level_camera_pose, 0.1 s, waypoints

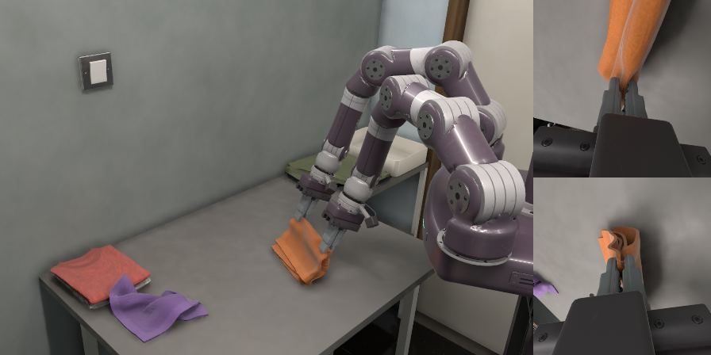R 119 793 1407, -39 91 -16, 84 42 35, 8. L 177 794 1247, -40 90 -16, 83 43 36, 8. Base. Camera 1667, 1 43 90, 100 -2 0
R530698602461591484584542535008 L544699562460590484583543536008 B500500500

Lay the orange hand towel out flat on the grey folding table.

R535703604457588482581547534007 L549704564455588483580548535005 B500499501
